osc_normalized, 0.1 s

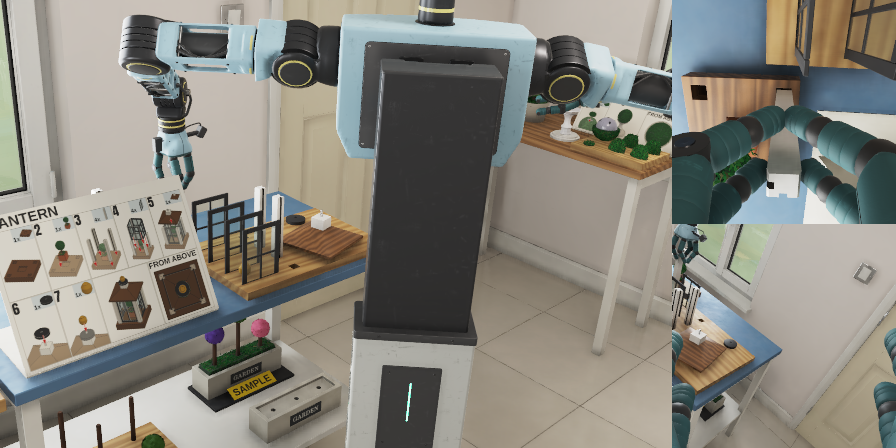R 490 -313 447, 30 95 -12, 88 -22 43, 112, tips 19 -66 131, 19 66 131, -19 66 131, -19 -66 131. L 359 528 200, 3 -2 -100, -69 -73 0, 0, tips 19 7 130, 19 -6 130, -19 -16 131, -19 16 131. Base. Camera -1341 139 879, 91 1 -41, 3 -100 5

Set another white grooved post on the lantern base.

[0.000, 0.000, 0.000, 0.000, 0.000, 0.000, -1.00, 0.000, 0.000, 0.000, 0.000, 0.000, 0.000, 0.000, 0.000, 0.000, 0.000, 0.000, 0.000, -0.001, -0.001, -0.015, 0.000, 0.000, 0.000, 1.00, 0.000, 0.000, 0.000, 0.000, 0.000, 0.000, 0.000, 0.000, 0.000, 0.000, 0.000, 0.000, 0.000, 0.000, 0.000]
